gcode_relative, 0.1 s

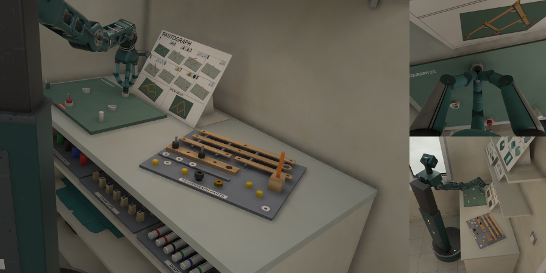R 675 -189 847, 0 0 -100, -100 3 0, 3, tips 0 -10 152, 8 5 152, -9 5 152. Base. Camera -903 -375 1393, 90 -9 -43, -5 -99 12

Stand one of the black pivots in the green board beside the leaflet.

G91 G1 X0.0 Y-0.1 Z-2.7 A0.0 B0.0 C0.0 S0.0
